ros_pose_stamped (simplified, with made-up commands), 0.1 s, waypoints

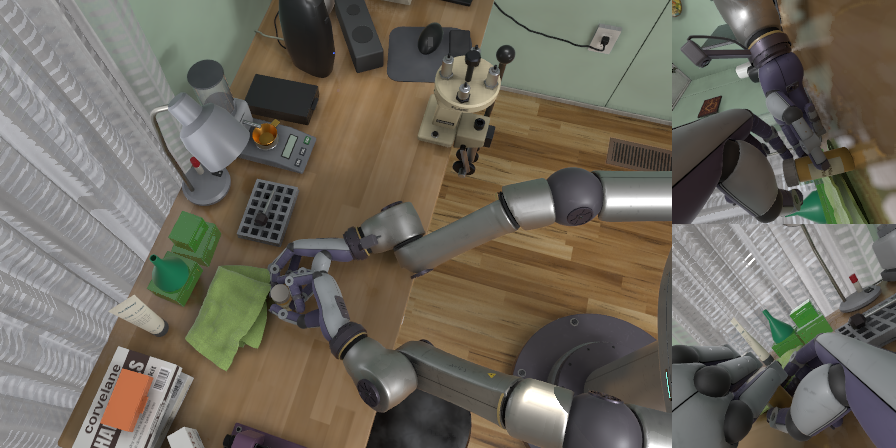R 849 53 40, 36 89 -27, 93 -37 4, 23, tips 17 31 137, 24 70 137, 5 69 137, -11 28 71. L 849 61 84, 95 -4 -32, -2 98 -19, 13, tips 16 -24 137, 25 -76 139, 5 -31 80, -11 -28 70. Camera 632 315 1025, 14 -39 -91, -98 -18 -7
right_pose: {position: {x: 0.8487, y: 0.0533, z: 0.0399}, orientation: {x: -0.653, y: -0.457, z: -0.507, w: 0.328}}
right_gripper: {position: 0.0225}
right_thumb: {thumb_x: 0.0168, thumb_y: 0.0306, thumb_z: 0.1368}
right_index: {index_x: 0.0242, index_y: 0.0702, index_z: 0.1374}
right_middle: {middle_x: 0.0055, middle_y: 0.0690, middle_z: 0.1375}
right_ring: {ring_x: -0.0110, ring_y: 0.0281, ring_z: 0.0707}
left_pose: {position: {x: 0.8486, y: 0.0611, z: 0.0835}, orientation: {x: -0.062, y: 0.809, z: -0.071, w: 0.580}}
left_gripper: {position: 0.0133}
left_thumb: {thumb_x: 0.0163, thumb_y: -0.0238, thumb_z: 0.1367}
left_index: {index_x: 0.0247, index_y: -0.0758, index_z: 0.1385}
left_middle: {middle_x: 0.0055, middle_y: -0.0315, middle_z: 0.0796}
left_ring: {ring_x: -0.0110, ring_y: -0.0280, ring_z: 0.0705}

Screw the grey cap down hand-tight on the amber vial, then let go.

right_pose: {position: {x: 0.8485, y: 0.0528, z: 0.0399}, orientation: {x: -0.654, y: -0.455, z: -0.506, w: 0.331}}
right_gripper: {position: 0.0086}
right_thumb: {thumb_x: 0.0159, thumb_y: 0.0510, thumb_z: 0.1308}
right_index: {index_x: 0.0242, index_y: 0.0621, index_z: 0.1353}
right_middle: {middle_x: 0.0055, middle_y: 0.0576, middle_z: 0.1326}
right_ring: {ring_x: -0.0110, ring_y: 0.0282, ring_z: 0.0707}
left_pose: {position: {x: 0.8474, y: 0.0603, z: 0.0824}, orientation: {x: -0.164, y: 0.798, z: 0.005, w: 0.580}}
left_gripper: {position: 0.0136}
left_thumb: {thumb_x: 0.0163, thumb_y: -0.0248, thumb_z: 0.1367}
left_index: {index_x: 0.0244, index_y: -0.0770, index_z: 0.1378}
left_middle: {middle_x: 0.0055, middle_y: -0.0335, middle_z: 0.0896}
left_ring: {ring_x: -0.0110, ring_y: -0.0290, ring_z: 0.0806}
